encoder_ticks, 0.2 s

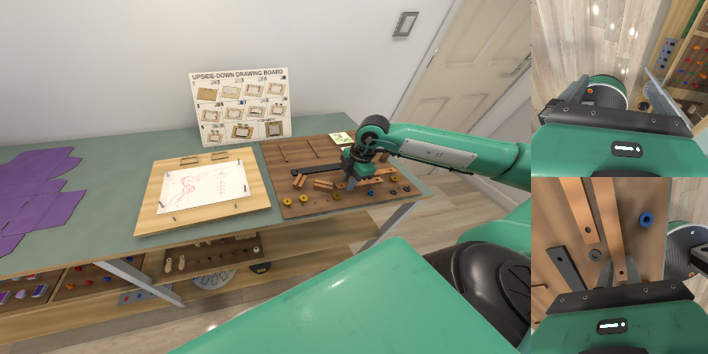R joints 98 92 -102 125 -92 88 -44, 396 -462 23, -1 -1 -100, -98 20 1, 23. L joints 98 130 -93 128 -91 95 -103, 200 602 44, 0 -1 -100, 98 -19 0, 110. Torso joints 494. Base. Head -23 46. Camera 126 -32 486, 64 -27 -72, -39 -92 0
3165,3089,889,3475,996,3045,1544,23,3159,3526,988,3499,1007,3131,874,110,494,0,0,2048,1785,2568

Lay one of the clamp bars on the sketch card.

3176,3088,908,3475,1014,3070,1544,0,3159,3526,988,3499,1007,3130,874,110,494,0,0,2048,1785,2568
